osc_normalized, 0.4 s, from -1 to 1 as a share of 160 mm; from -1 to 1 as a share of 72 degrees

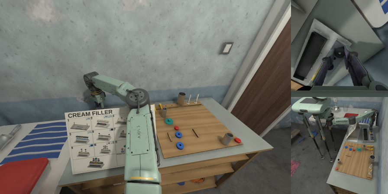R 838 215 877, 0 0 -100, 73 69 0, 27. Base. Head -9 34. Camera 244 -13 1361, 82 -12 -55, -15 -99 0

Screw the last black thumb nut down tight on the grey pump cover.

[-0.003, 0.001, -0.001, 0.000, 0.000, -0.668, 0.71, 0.000, 0.000, 0.000, 0.000, 0.000]
